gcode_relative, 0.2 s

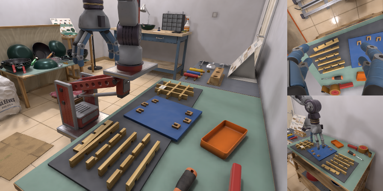R 459 -446 262, 0 0 -100, 32 95 0, 114, tips 18 -65 147, 18 65 147, -18 65 147, -18 -65 147. Base. Camera 878 -882 406, -43 80 -43, 87 49 4

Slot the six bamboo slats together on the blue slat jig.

G91 G1 X25.9 Y9.6 Z-1.9 A0.2 B0.1 C-12.9 S99.6
M100 (thumb) 0.0 3.1 1.1
M100 (index) 0.0 -7.0 1.1
M100 (middle) 0.0 -7.1 1.1
M100 (ring) 0.0 7.1 1.1
M100 (base) 0.0 -0.3 0.0
